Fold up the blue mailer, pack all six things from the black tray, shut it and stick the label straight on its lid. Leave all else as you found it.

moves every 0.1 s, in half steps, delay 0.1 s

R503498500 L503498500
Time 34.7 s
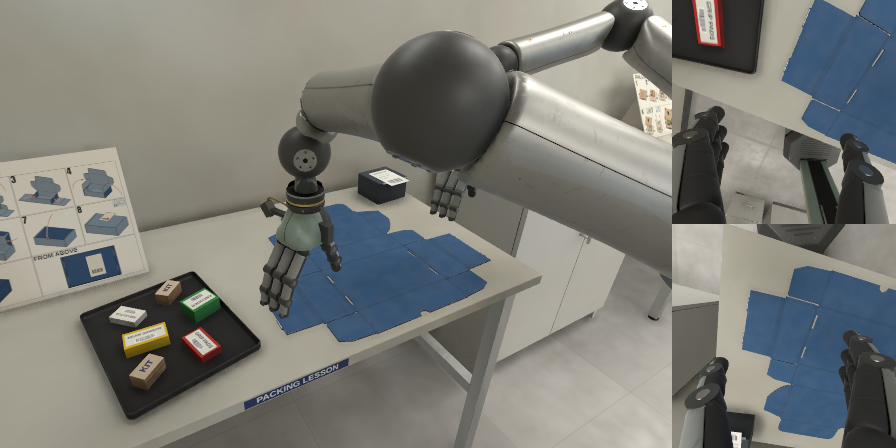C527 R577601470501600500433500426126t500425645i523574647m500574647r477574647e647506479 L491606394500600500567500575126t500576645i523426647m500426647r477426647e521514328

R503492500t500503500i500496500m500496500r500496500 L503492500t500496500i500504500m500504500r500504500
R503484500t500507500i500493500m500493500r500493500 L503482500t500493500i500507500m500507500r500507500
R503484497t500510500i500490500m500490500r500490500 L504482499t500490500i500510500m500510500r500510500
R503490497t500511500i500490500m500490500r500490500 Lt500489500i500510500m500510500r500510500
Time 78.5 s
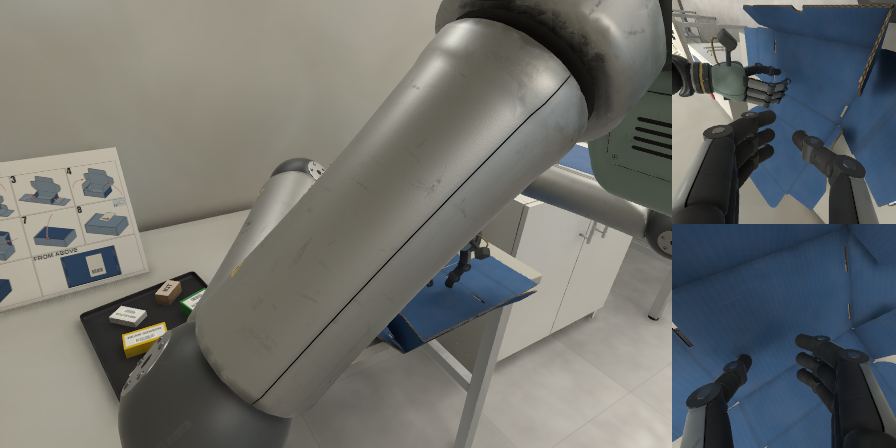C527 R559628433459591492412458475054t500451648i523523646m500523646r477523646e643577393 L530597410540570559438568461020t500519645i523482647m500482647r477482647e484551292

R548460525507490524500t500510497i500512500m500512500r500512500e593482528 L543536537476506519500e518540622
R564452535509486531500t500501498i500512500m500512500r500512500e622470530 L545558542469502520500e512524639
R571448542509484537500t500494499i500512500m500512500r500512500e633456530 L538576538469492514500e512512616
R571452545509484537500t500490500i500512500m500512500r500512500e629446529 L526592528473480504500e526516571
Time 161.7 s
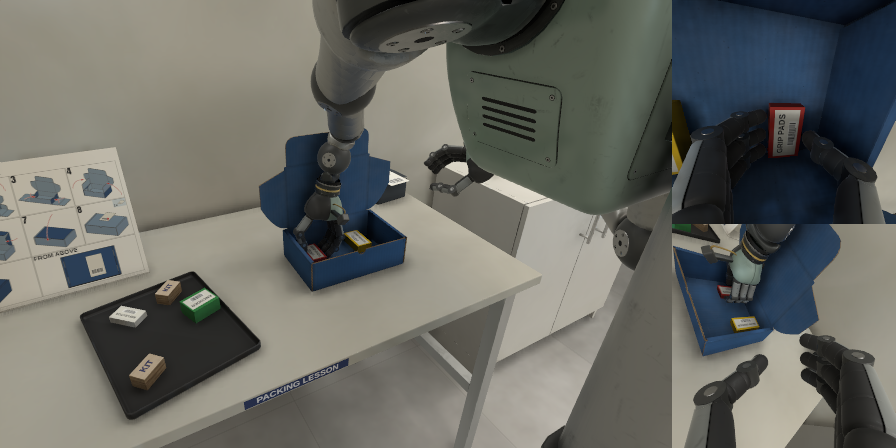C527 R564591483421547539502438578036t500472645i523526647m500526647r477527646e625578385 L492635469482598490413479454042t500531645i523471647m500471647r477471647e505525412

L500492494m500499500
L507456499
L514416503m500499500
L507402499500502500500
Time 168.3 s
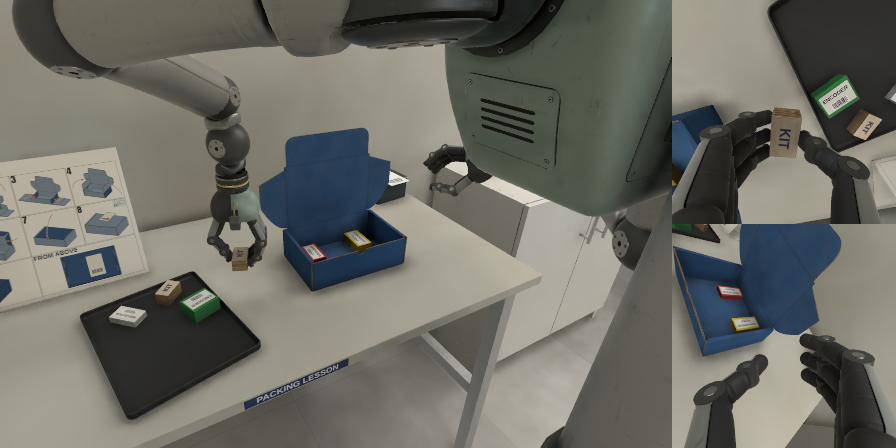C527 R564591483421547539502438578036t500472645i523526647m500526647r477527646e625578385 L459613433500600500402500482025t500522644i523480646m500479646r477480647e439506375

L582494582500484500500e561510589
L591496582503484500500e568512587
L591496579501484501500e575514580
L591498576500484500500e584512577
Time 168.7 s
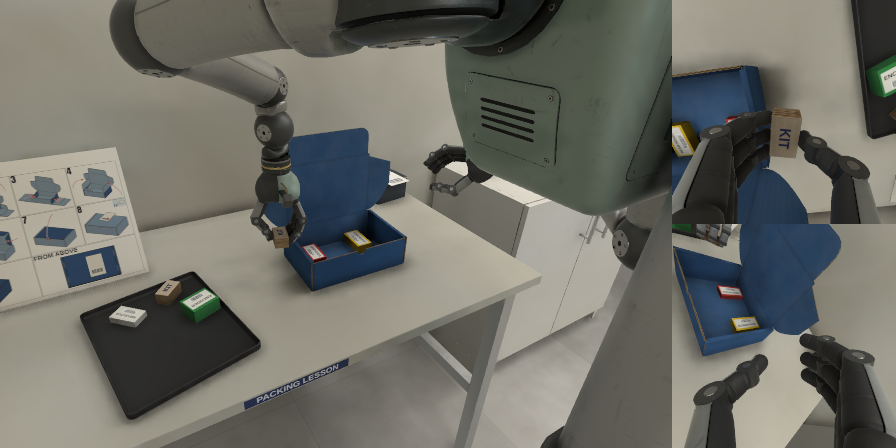C527 R564591483421547539502438578036t500472645i523526647m500526647r477527646e625578385 L476612450500600500404500470025t500522644i523480646m500479646r477480647e450508389

L591498579500484500500
L590498577501484501500
L582504570503484500500
L563530551503488500500
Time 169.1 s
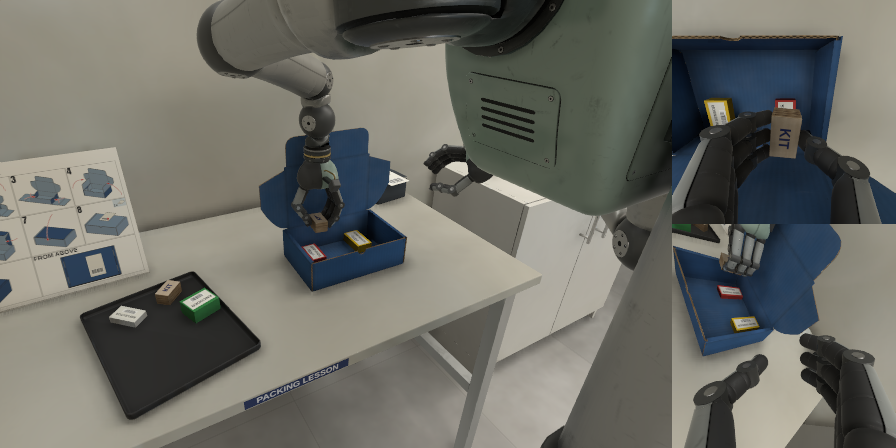C527 R564591483421547539502438578036t500472645i523526647m500526647r477527646e625578385 L498612470500600500410500457025t500522644i523480646m500479646r477480647e476512408

L537558528
L514578511
L501586501
L497570497
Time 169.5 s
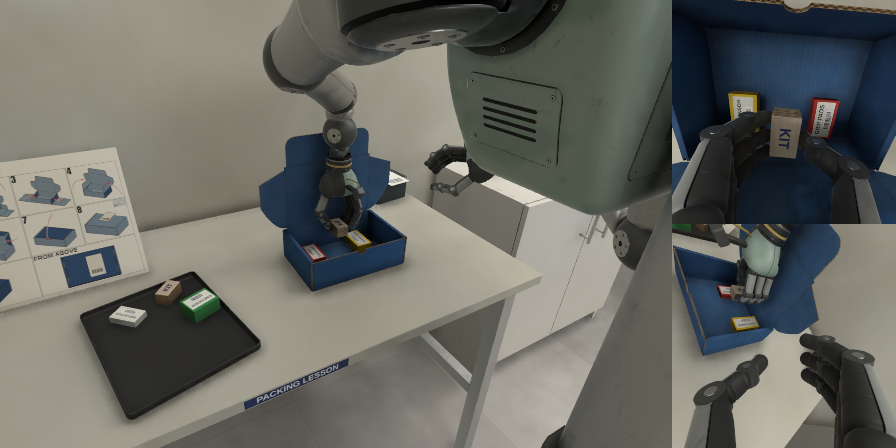C527 R564591483421547539502438578036t500472645i523526647m500526647r477527646e625578385 L505627476500600500411500454025t500522644i523480646m500479646r477480647e493522412

L499542499500500500500t500491498i500505499m500505499r500506498
L499518499t500497499i500502499m500502499r500502499
Lt500501500i500499500m500499500r500499500
hold
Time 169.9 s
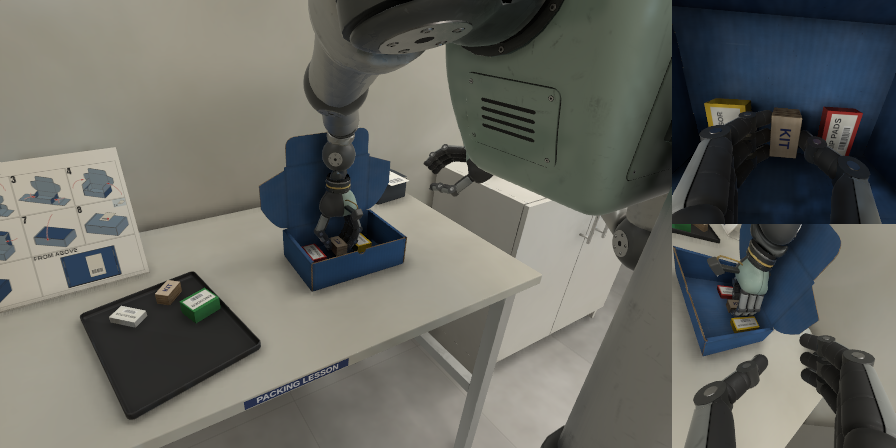C527 R564591483421547539502438578036t500472645i523526647m500526647r477527646e625578385 L505635476500600499411500454026t500523645i523480646m500479646r477480647e503526412

Li500499500m500499500r500499500
Lt500501500i500499500m500499500r500499500
Lt500503500i500497500m500497500r500497500
Li500497500m500497500r500497500
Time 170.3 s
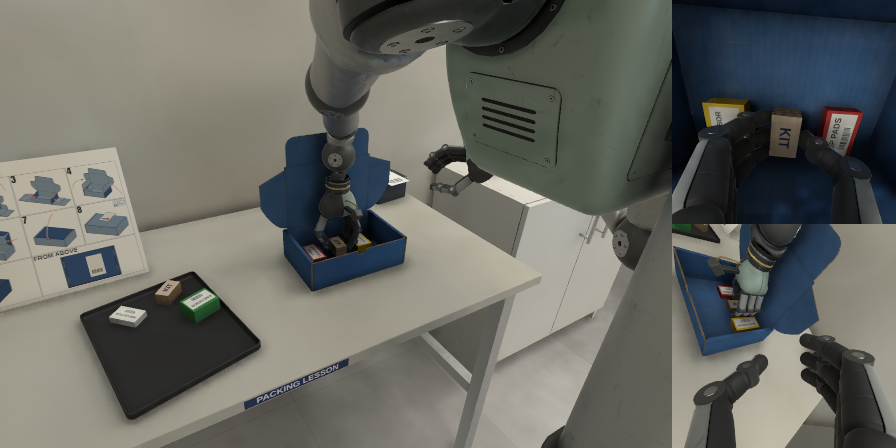C527 R564591483421547539502438578036t500472645i523526647m500526647r477527646e625578385 L505635476500600500411500454029t500524645i523478647m500478647r477478647e503526412

Li500497500r500497500
Lr500497500
L499490493m500499500
L500452492i500499500
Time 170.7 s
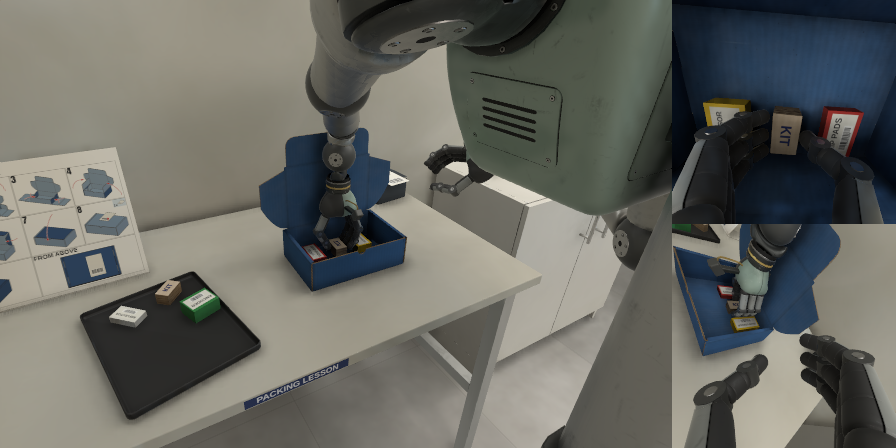C527 R564591483421547539502438578036t500472645i523526647m500526647r477527646e625578385 L505635476500600500411500454034t500527645i523475647m500475647r477474647e501525412

L499410493t500501500i500499500m500499500
L487396487501496499500t500505500i500495500m500495500r500496500
L476410476501492499500t500508500i500492500m500492500r500493500
L452442455501486499500r500493500
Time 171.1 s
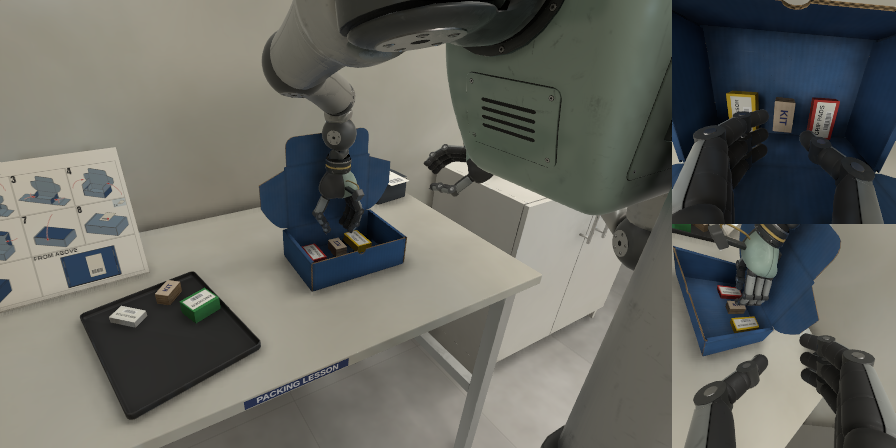C527 R564591483421547539502438578036t500472645i523526647m500526647r477527646e625578385 L504620475500600500412500453037t500528645i523473647m500473647r477473647e484517411

L427476431500478497500t500505500e398490447
L410494420500474497500m500498500
L409500418501472499500
L408502414501472499500
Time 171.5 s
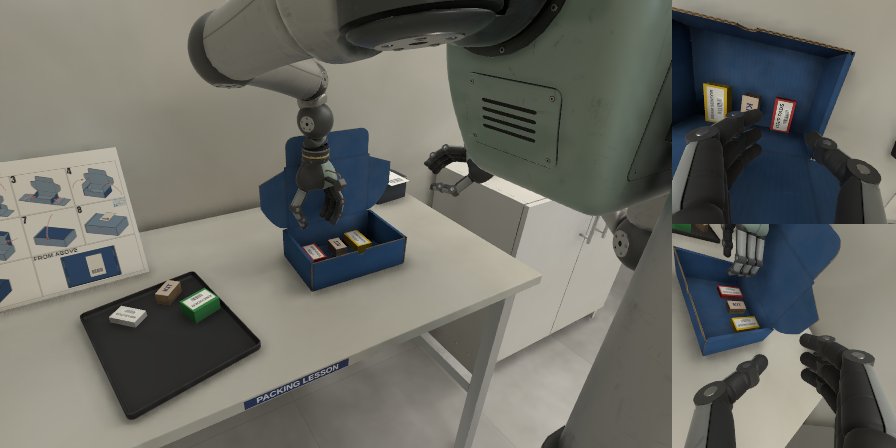C527 R564591483420547539502438578036t500472645i523526647m500526647r477527646e625578385 L490612462501600502420502440050t500534645i523467647m500467647r477467647e462514399

L410500417500474497500
L409500418500472497500
L408500423501472499500e442492414
L403502427501474499500e450488417
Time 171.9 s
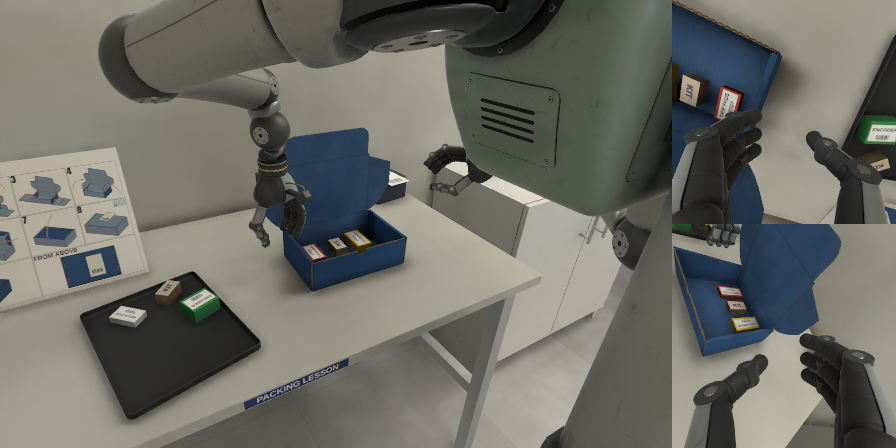C527 R564591483421547539502438578036t500472645i523526647m500526647r477527646e625578385 L470612445502600503434503425051t500535645i523466647m500467647r477466647e444515379

L402504434501476499500e461492422
L396506440501480499500e470492431
L392508444501480499500
L392510447501480499500
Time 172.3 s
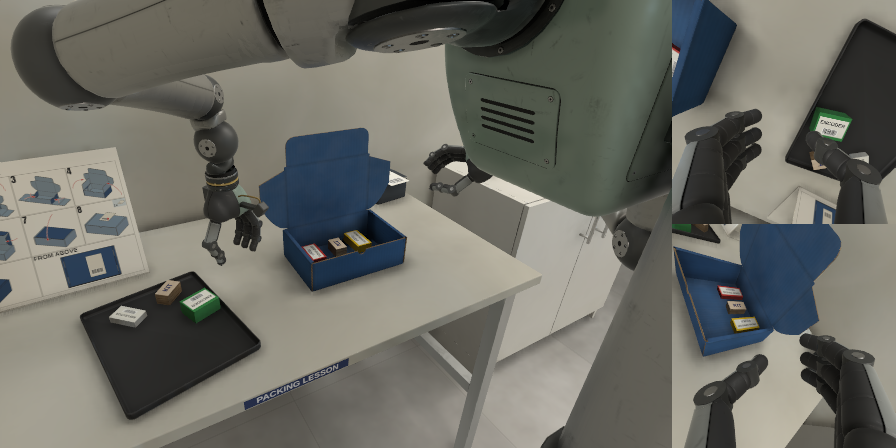C527 R564591483421547539502438578036t500472645i523526647m500526647r477527646e625578385 L444614429502600505451505413051t500535645i523466647m500466647r477466647e433512357

L394508451501482499500
L391508448501480499500
L394508451501480499500
L394508451500482500500
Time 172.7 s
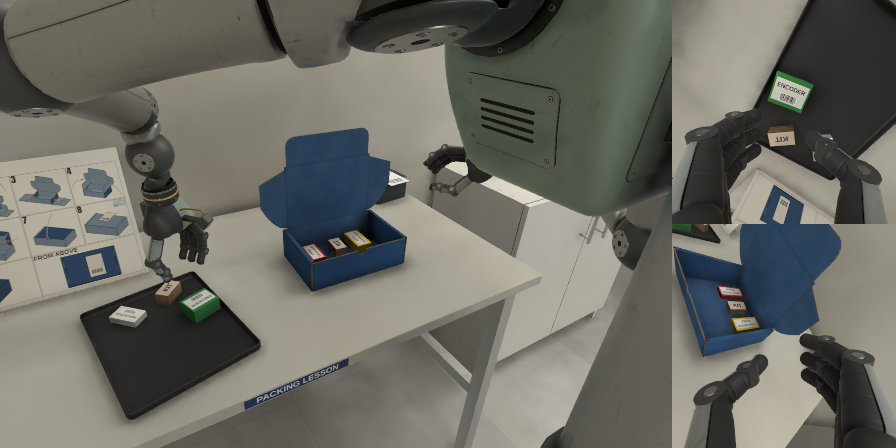C527 R564591483421547539502438578036t500472645i523526647m500526647r477527646e625578385 L423616419503600506463506407051t500535645i523466647m500466647r477466647e431511349

L395508452501482501500e497496497
L431504468501486501500
L477498489
hold
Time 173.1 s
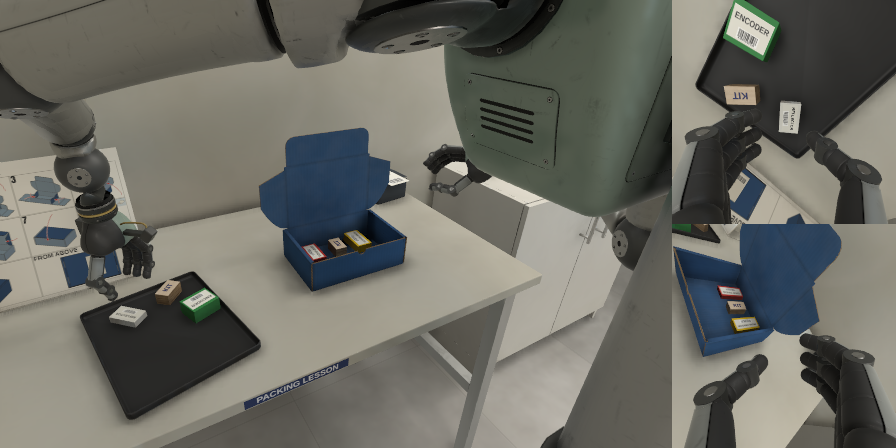C527 R563591483421547539502438578036t500472645i523526647m500526647r477527646e625578385 L402618410502600507475507403051t500535645i523466647m500466647r477466647e430511347

hold
hold
hold
L500528500i500501500m500501500r500501500
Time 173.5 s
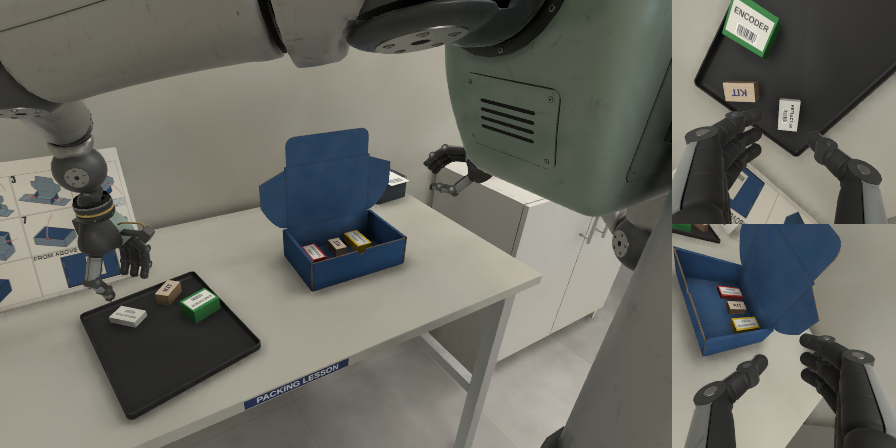C527 R564591483421547539502438578036t500472645i523526647m500526647r477527646e625578385 L402618410502600507475507403051t500535645i523466647m500466647r477466647e430511347

L499558499t500499500i500502500m500502500r500502500
L500562500t500498500i500501500m500501500
L500554500t500494499i500503499m500503499r500504499
L503548500t500500501i500501500m500501500r500501500
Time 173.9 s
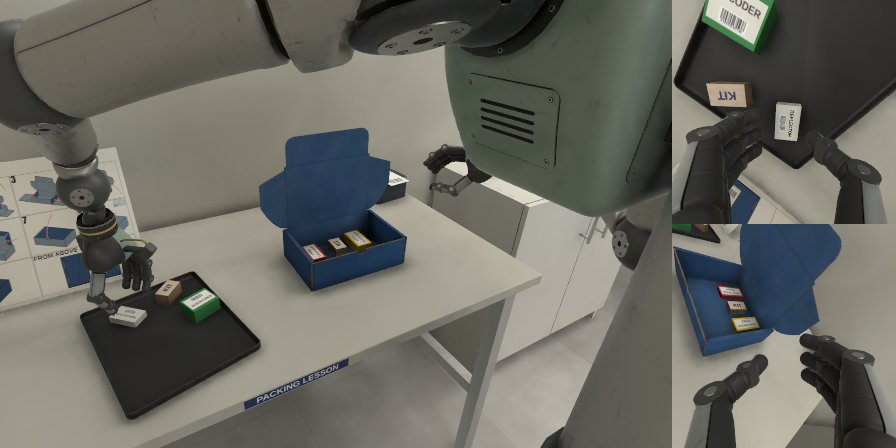C527 R563591483421547539502438578036t500472645i523526647m500526647r477527646e625578385 L401629410502600507475507403049t500534645i523468647m500468647r477468647e434518353

L503538497t500496500i500503500m500503500r500503500
L504520499t500501500i500500501m500500501r500499500
Lr500499500
Lt500501500r500499500
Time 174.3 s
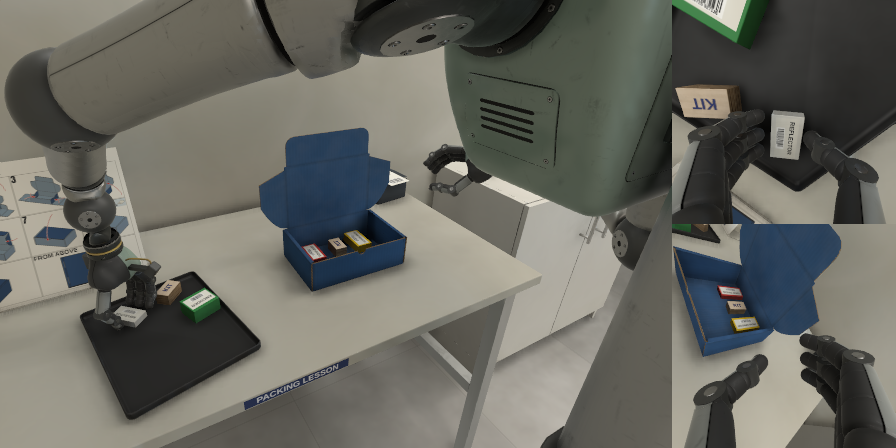C527 R564591483421547539502438578036t500472645i523526647m500526647r477527646e625578385 L401637410502600506475507403044t500532645i523470647m500470647r477470647e436521355

Lt500498500i500502500m500502500r500502500
L501498499t500495501i500506500m500506500r500506500
Lt500491500i500509499m500509499r500509500
Lt500495500i500506500m500506500r500505500
Lt500495500i500506500m500506500r500505500
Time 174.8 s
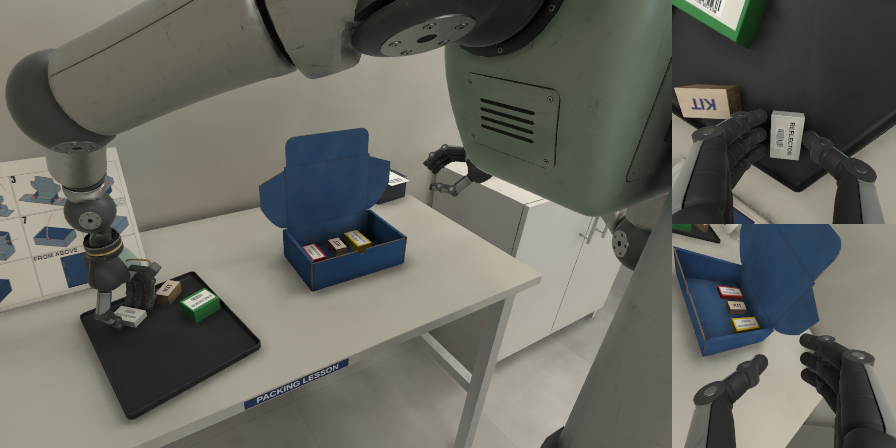C527 R564591483421547539502438578036t500472645i523526647m500526647r477527646e625578385 L401637410502600507475507403038t500529645i523473647m500473647r477474647e436521355

Li500501500m500501500r500501500
Lt500492498i500503499m500503499r500503499
Lt500487496i500505498m500505498r500505498
Lt500486495i500506498m500506498r500506498
Lt500486496i500508498m500508498r500508498
Lt500487496
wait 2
L503460500
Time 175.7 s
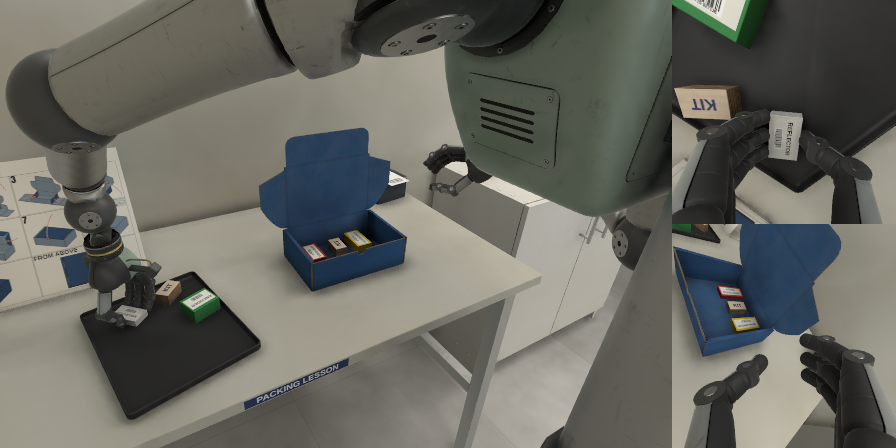C527 R564591483421547539502438578036t500472645i523526647m500526647r477527646e625578385 L401637410502600507475507403031t500525645i523477647m500477647r477477646e436521355

L506424500
L518418501501504499500
L542434505501508499500
L574456514501514499500
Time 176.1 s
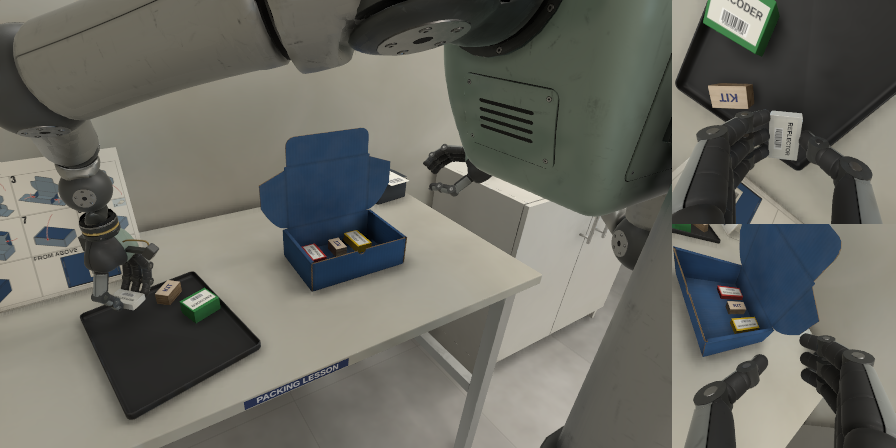C527 R563591482421547539502438578036t500472645i523526647m500526647r477527646e625578385 L403623410502600507473508404031t500525645i523477647m500477647r477477646e431513347

L602472522503522497500e493484487
L612482523503524497500
L616482525503524497500
L616484522503524497500
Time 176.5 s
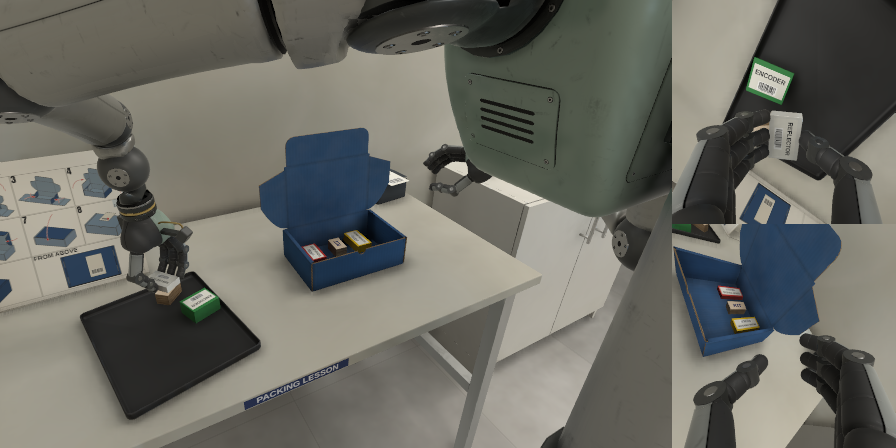C527 R564591483421547539502438578036t500472645i523526647m500526647r477527646e625578385 L425617415505599509459510410031t500525645i523477647m500477647r477477646e430511344

L616484522503524497500
L613484525503524497500
L615486529504526496500e509506540
L612488535503524497500e512506551
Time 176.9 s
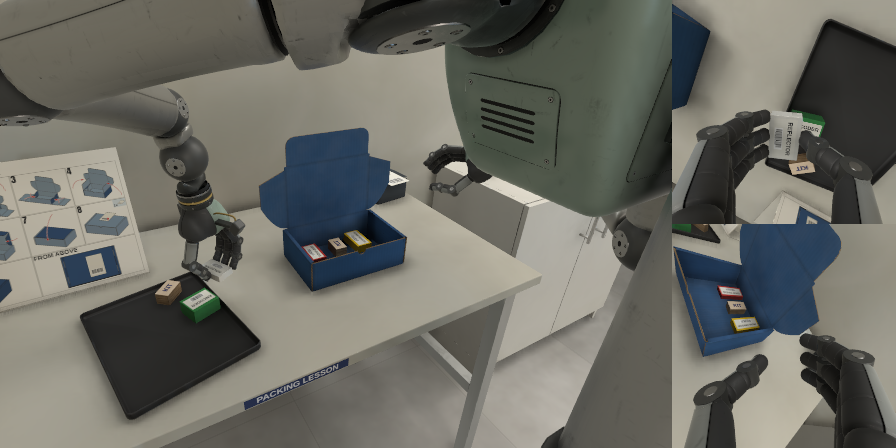C527 R564591483421547539502438578036t500472645i523526647m500526647r477527646e625578385 L451614421509599510443513419031t500525645i523477647m500477647r477477646e431512349

L608488542503522497500e517512559
L605492548503520497500e524516569
L602494556503518497500e532516579
L601496560503518497500e539516583
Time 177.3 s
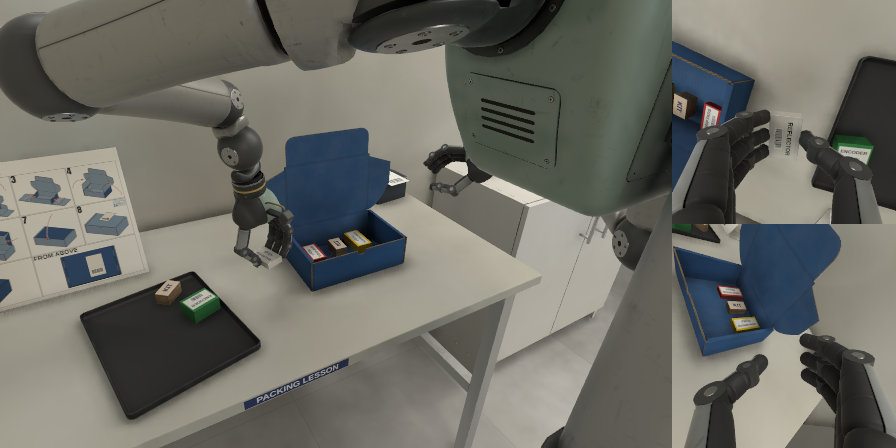C527 R564591483421547539502438578036t500472645i523526647m500526647r477527646e625578385 L474613431512599511431516430031t500525645i523477647m500477647r477477646e436515364

L595498563503518497500e546514585
L597498565503518497500
L598498566503518500500
L598496566503516500500
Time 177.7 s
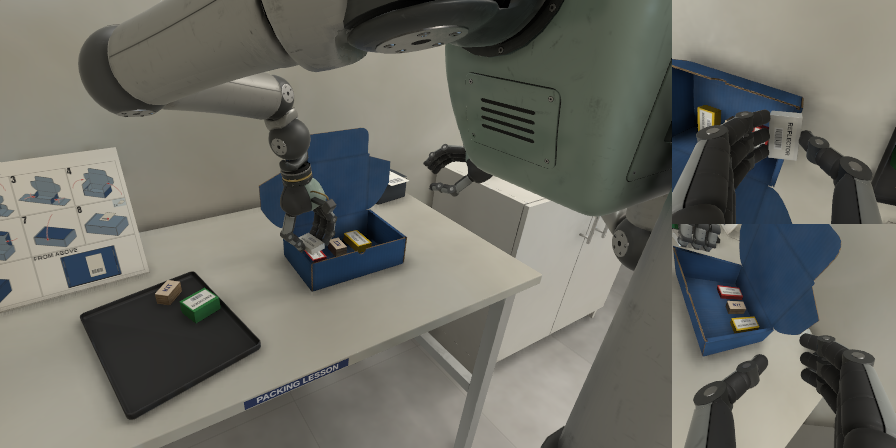C527 R564591483421547539502438578036t500472645i523526647m500526647r477527646e625578385 L496612445516598510422519440031t500525645i523477647m500477647r477477646e448518382

L598498566503516497500
L597502565503518497500
L589510557504516499500
L568532542503510500500e571510551
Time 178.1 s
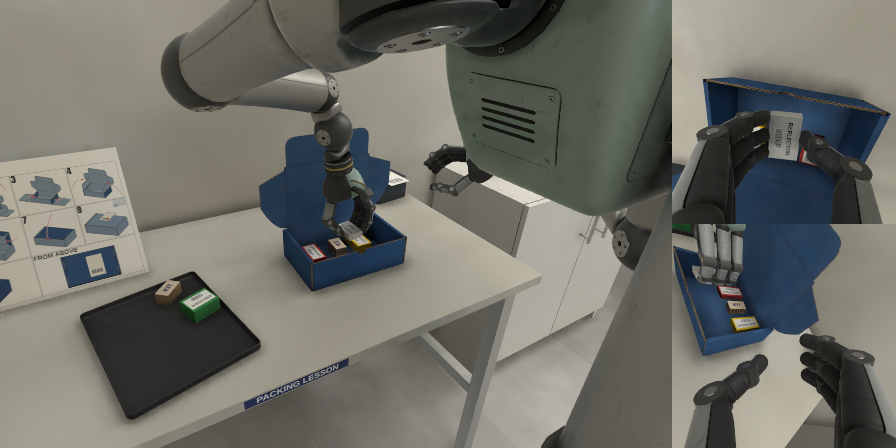C527 R564591483421547539502438578036t500472645i523526647m500526647r477527646e625578385 L517613460518598509415520451031t500525645i523477647m500477647r477477646e464521398

L544558527501506499500
L526576517
L517584508
L511564503
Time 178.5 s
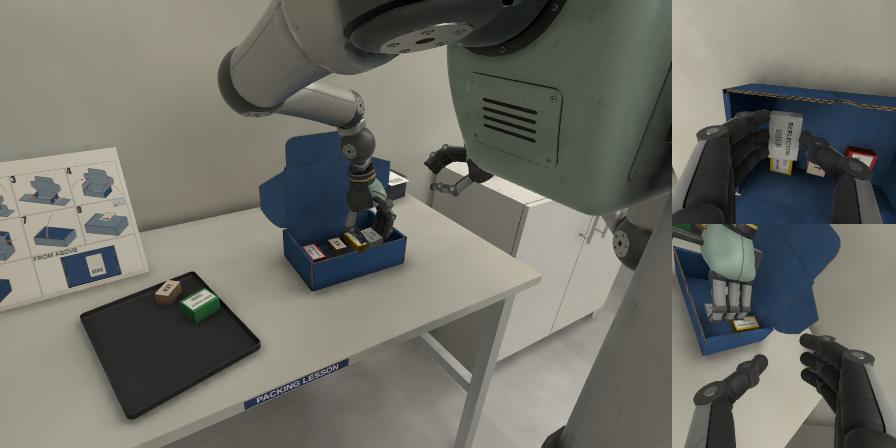C527 R564591483421547539502438578036t500472645i523526647m500526647r477527646e625578385 L526625466519598509413521455031t500525645i523477647m500477647r477477646e474525402

L508540500t500490497i500506498m500506498r500505499
L501518499t500497500i500502500m500502500r500502500
L499504499501500501500t500501500i500499500m500499500r500499500
hold
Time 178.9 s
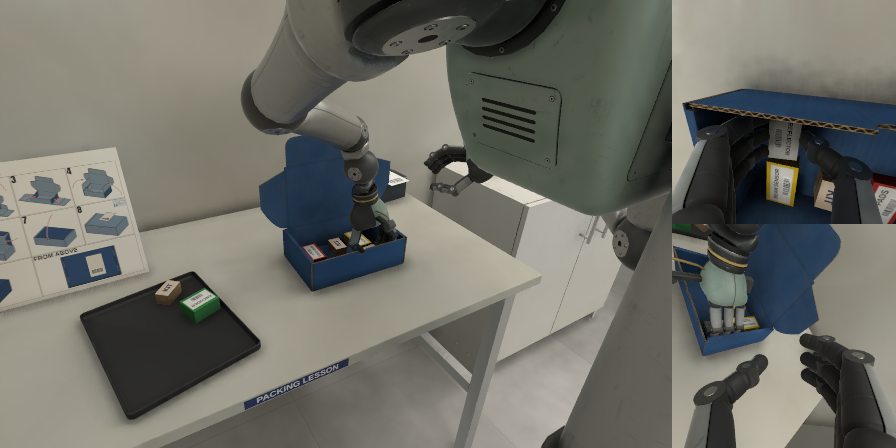C527 R564591483421547539502438578036t500472645i523526647m500526647r477527646e625578385 L528635467519598509413521455032t500526645i523476647m500476647r477476647e480530403

Li500499500m500499500r500499500
Lt500500499i500499500m500499500r500499500
Lt500503500i500497500m500497500r500497500
Lt500504500i500497500m500497500r500497500
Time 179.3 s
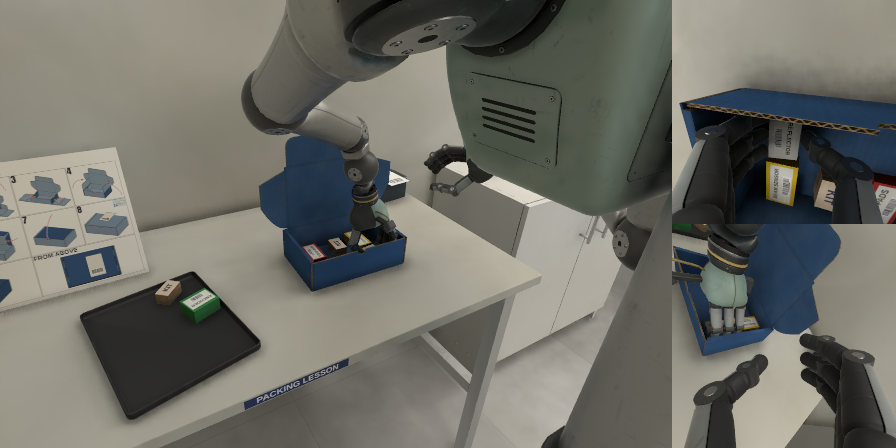C527 R564591483421547539502438578036t500472645i523526647m500526647r477527646e625578385 L528635467519598510413521455035t500527645i523475647m500475647r477475647e480530403

hold
Lt500502500i500498500m500498500r500498500
L499490496
L491452492
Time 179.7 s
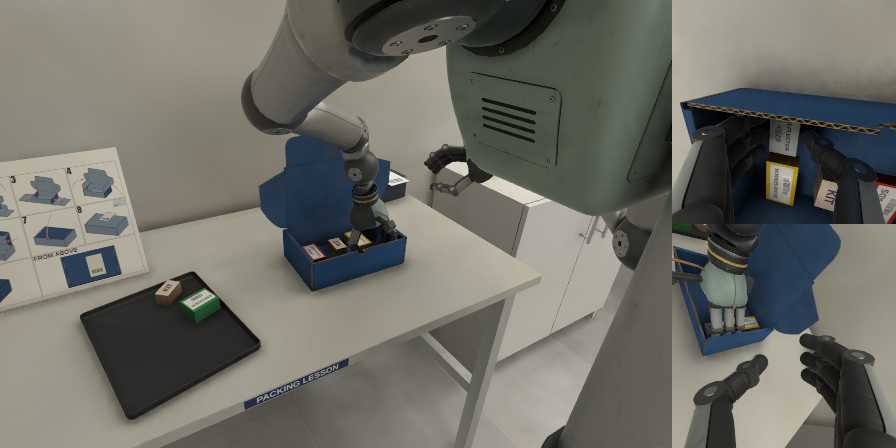C527 R564591483421547539502438578036t500472645i523526647m500526647r477527646e625578385 L528635467519598510413521455041t500530645i523472647m500472647r477472647e480530403

L480412486t500501500i500498500m500498500r500498500
L469400480500502500500t500505500i500495500m500495500r500495500
L460414472499506501500t500508500i500492500m500492500r500492500e443452486
L442444459500522506500t500511500i500490500m500489500r500489500e442458476
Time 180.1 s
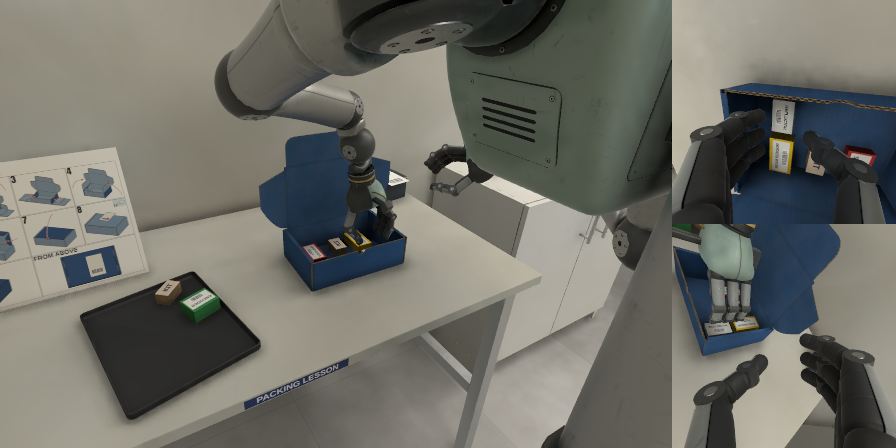C527 R564591483421547539502438578036t500472645i523526647m500526647r477527646e625578385 L523617464518598510413521456046t500533645i523469647m500469647r477469647e467521400

L423474447500536508500i500492500e442468468
L413492437500542511500e442472462
L411498434500544511500e445472459
L408500434500544511500
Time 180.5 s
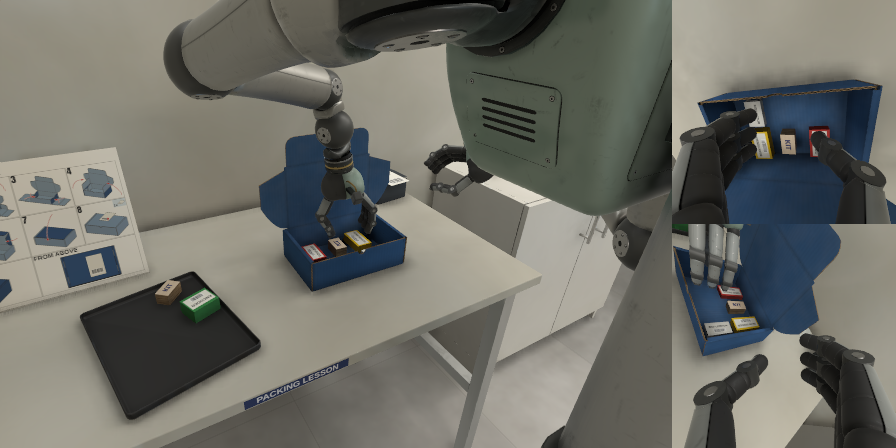C527 R564591483421547539502438578036t500472645i523526647m500526647r477527646e625578385 L506612452513599507403514481064t500541645i523460647m500460647r477460647e453514391

L408500434500544511500
L409500433500544511500
L409498435500544511500
L411498437500542511500
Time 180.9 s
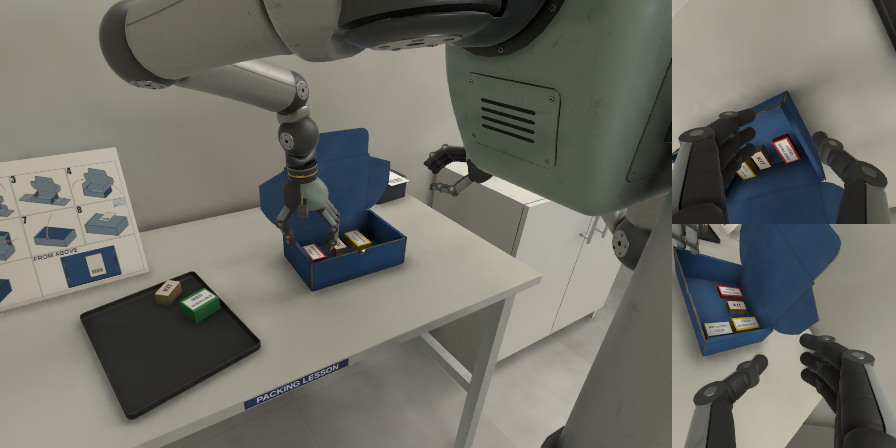C527 R564591483421547539502438578036t500472645i523526647m500526647r477527646e625578385 L488612439508600504401507511065t500542645i523460647m500459647r477459647e444510381

L409500438500542511500
L406500444501540510500e466474441
L404502450500534508500e471474444
L398502458500528508500
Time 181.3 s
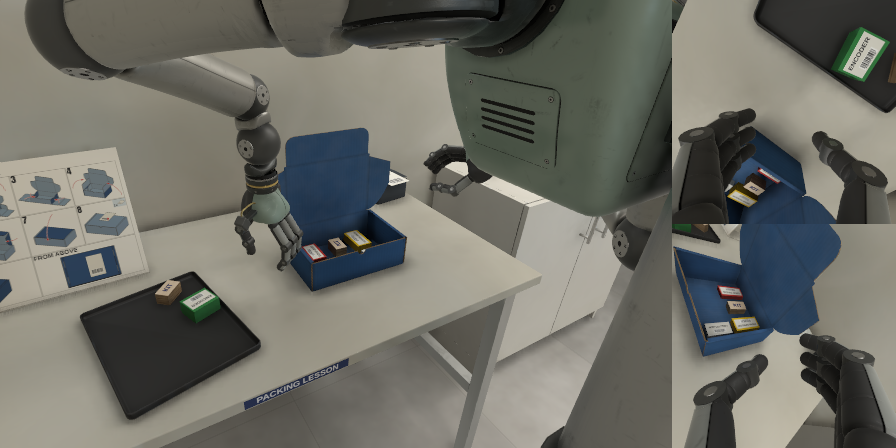C527 R564591483421547539502438578036t500472645i523526647m500526647r477527646e625578385 L467613426501600504409499542065t500542645i523460647m500459647r477459647e435505367

L397504465501524507500
L395504469500522506500
L401504475500520506500
L439502485501512504500
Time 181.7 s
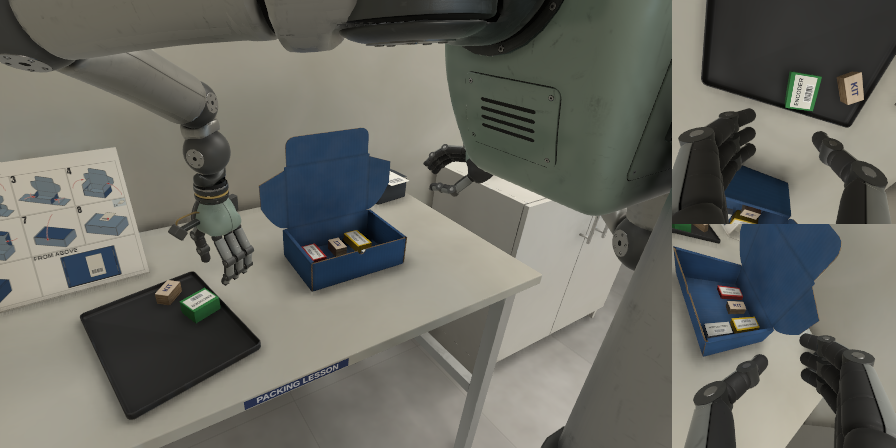C527 R564591483421547539502438578036t500472645i523526647m500526647r477527646e625578385 L444614418496600504419495559065t500542645i523460647m500459647r477459647e431502355

hold
hold
hold
hold
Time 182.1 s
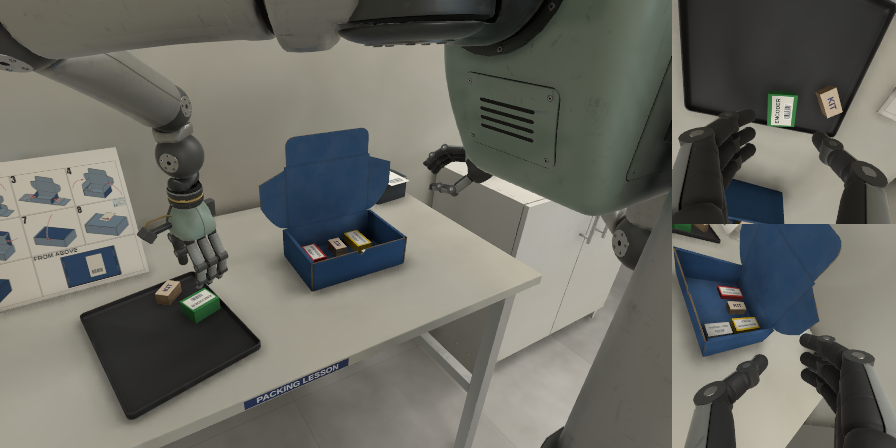C527 R564591483421547539502438578036t500472645i523526647m500526647r477527646e625578385 L436614417495600505423493563065t500542645i523460647m500459647r477459647e430501352

L501498499
hold
L500498500
hold
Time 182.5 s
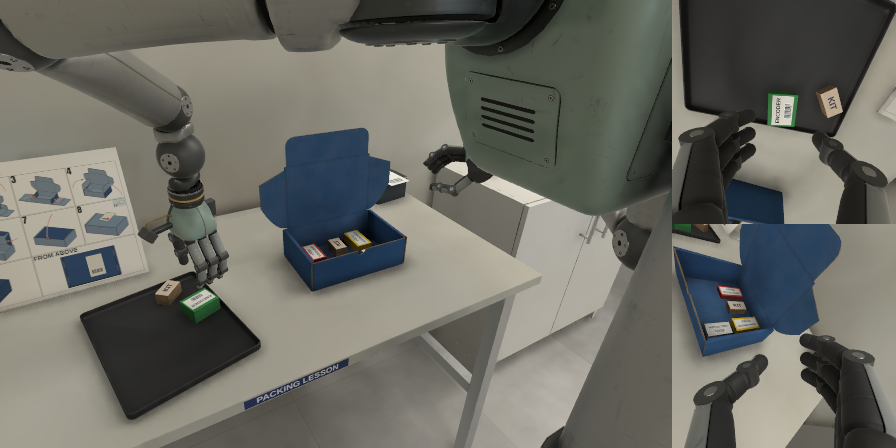C527 R564591483421547539502438578036t500472645i523526647m500526647r477527646e625578385 L436614417495600505422493563065t500542645i523460647m500459647r477459647e430501352

hold
hold
L499530496t500499500m500501500r500501500
L497562494t500498500i500502500m500502500r500502500
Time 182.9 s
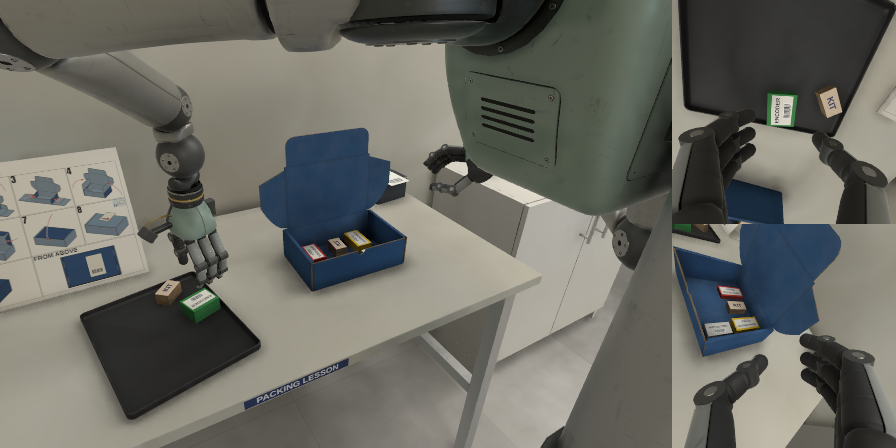C527 R564591483421547539502438578036t500472645i523526647m500526647r477527646e625578385 L435615417495600505422493563065t500542645i523460647m500459647r477459647e430501352

L497568494i500501500m500501500r500501500e510530521
L497560497t500494500i500503500m500503500r500503500
L500550500t500499500i500501500m500501500r500501500
L501540499t500496500i500503500m500503500r500503500
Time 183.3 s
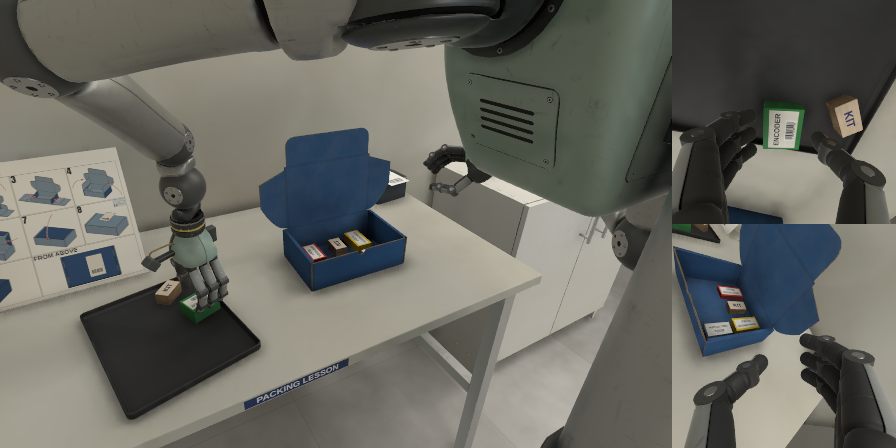C527 R563591483421547539502438578036t500472645i523526647m500526647r477527646e625578385 L434630416495600505422493563060t500539645i523461647m500461647r477461647e432508356

L503524497t500501500i500501500m500501500r500501500
hold
Li500499500
Lt500498500i500502500m500502500r500502500
Lt500494500i500506500m500506500r500505500
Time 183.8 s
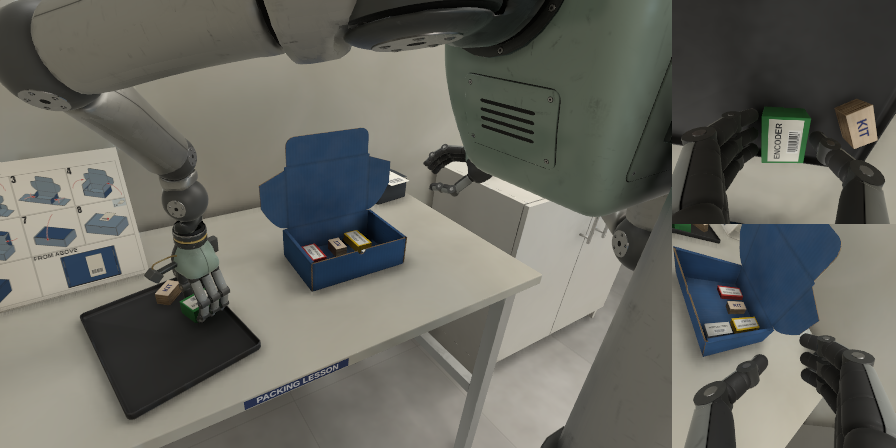C527 R564591483421547539502438578036t500472645i523526647m500526647r477527646e625578385 L434634416495600505423493563059t500539645i523462647m500462647r477462647e433511358

Lt500491500i500509500m500509500r500509500
Lt500495500i500505500m500505500r500505500
Lt500495500i500506500m500506500r500505500
Lt500497499i500502499m500502499r500501499
Lt500492498i500504499m500504499r500504499
Lt500487497i500506499m500506499r500506499
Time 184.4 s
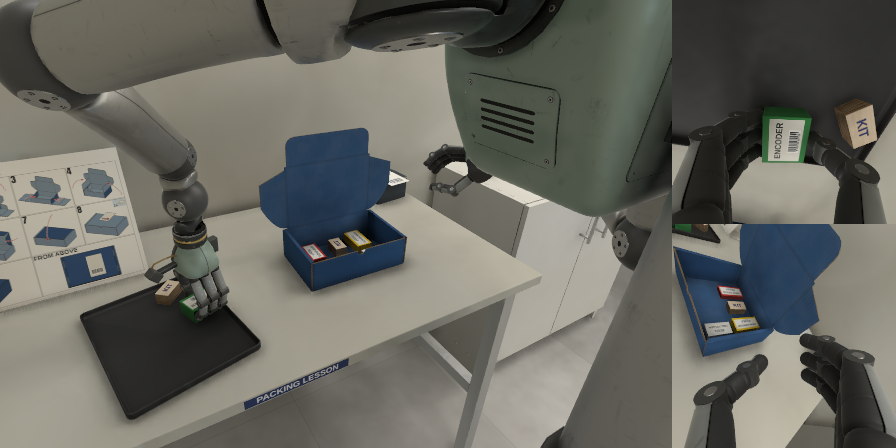C527 R564591483421547539502438578036t500472645i523526647m500526647r477527646e625578385 L434634416495600505422493563047t500534645i523469647m500469647r477469647e433511358

Lt500486497i500507499m500507499r500507499
hold
Li500508498m500508498
Lt500487497r500507499
hold
L501492499
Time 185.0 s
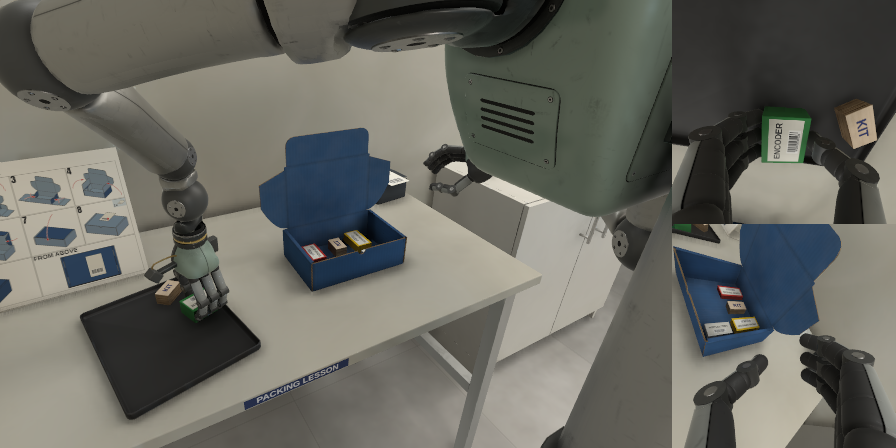C527 R564591483421547539502438578036t500472645i523526647m500526647r477527646e625578385 L434634416495600505422493563045t500533645i523470647m500469647r477469647e433511358

L503462500
L506432500500498500500
L525428506499490501500
L548440511500476503500
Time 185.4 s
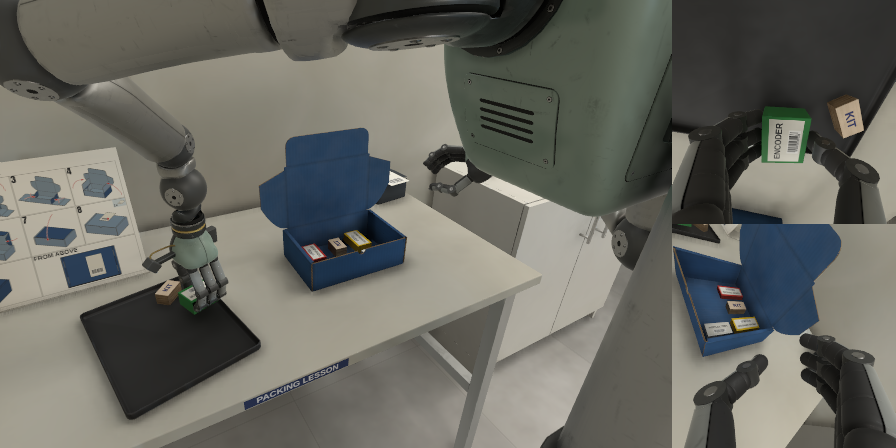C527 R563591483421547539502438578036t500472645i523526647m500526647r477527646e625578385 L435627416495600505422493562045t500533645i523470647m500469647r477469647e431507355

L575454521500462506500e507488532
L595466526499452507500
L605472536499448507500
L605478539500448506500
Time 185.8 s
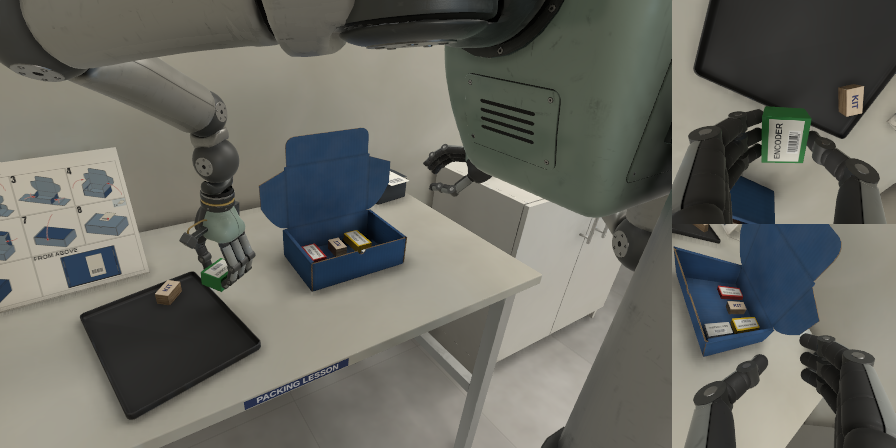C527 R564591483421547539502438578036t500472645i523526647m500526647r477527646e625578385 L452616421489599502407489535045t500533645i523470647m500469647r477469647e434505365

L602482545500452506500e547512592
L599488550500454506500e563492610
L595492557500456506500e576482614
L592494563500460506500e584482606
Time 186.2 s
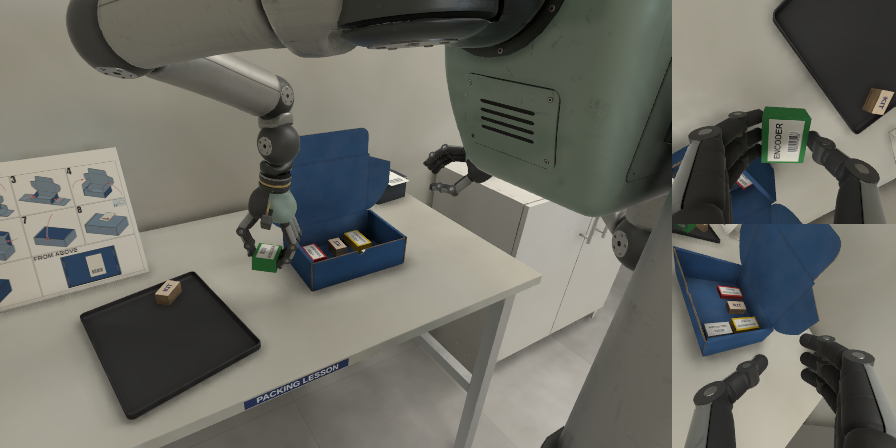C527 R564591483421547539502438578036t500472645i523526647m500526647r477527646e625578385 L472613430486599498401486504045t500533645i523470647m500469647r477469647e443506381

L592496566500460506500e594488598
L588496565501460504500e598494586
L584500560501460504500e601502572
L577506556503462506500e596524556
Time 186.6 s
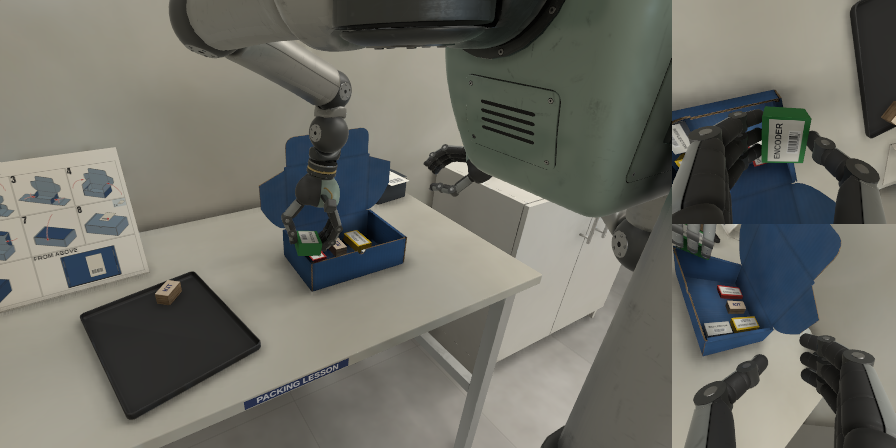C527 R564591483421547539502438578036t500472645i523526647m500526647r477527646e625578385 L492613445483598493405482474045t500533645i523470647m500469647r477469647e463503403

L553530538501474504500
L521554515501486501500
L494570500
L484574490
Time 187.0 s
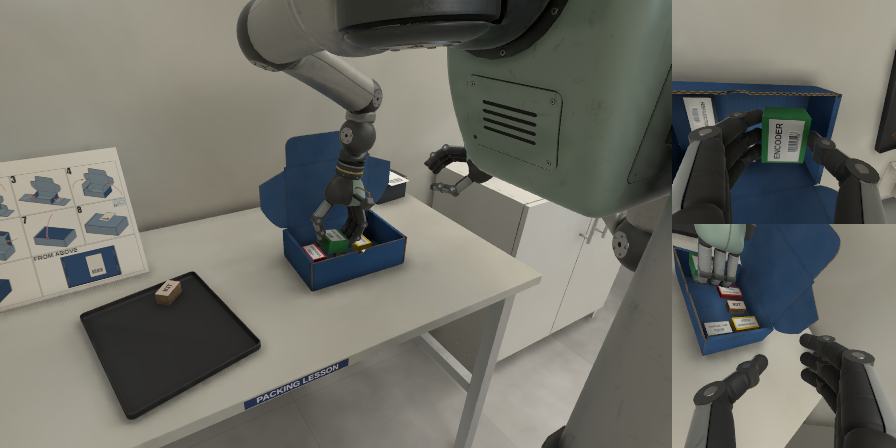C527 R564591483421547539502438578036t500472645i523526647m500526647r477527646e625578385 L504619454482598490413479455045t500533645i523470647m500469647r477469647e480510411

L486560489
L491538494t500490498i500505499m500505499r500505499
L496516496t500497500i500502500m500502500r500502500
Lt500501500i500499500m500499500r500499500
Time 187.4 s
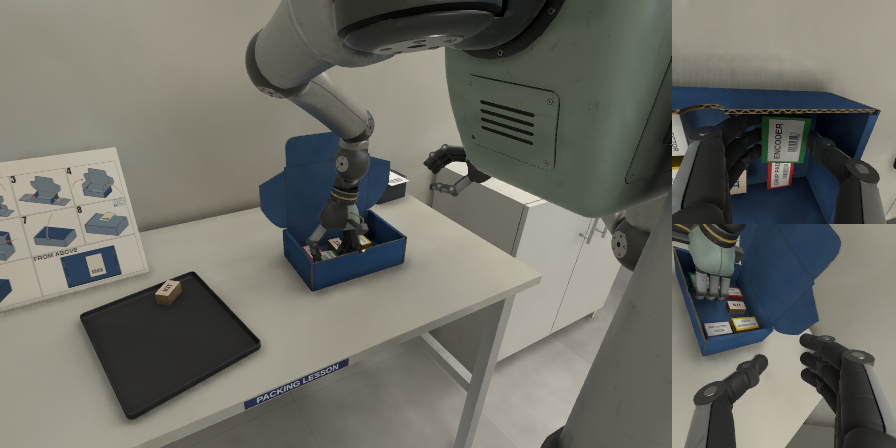C527 R564591483421547539502438578036t500472645i523526647m500526647r477527646e625578385 L501632452482598490413479455046t500533645i523469647m500469647r477469647e482518409

L500498497
Lt500501500i500499500m500499500r500499500
Li500499500m500499500r500499500
Lt500503500i500497500m500497500r500497500
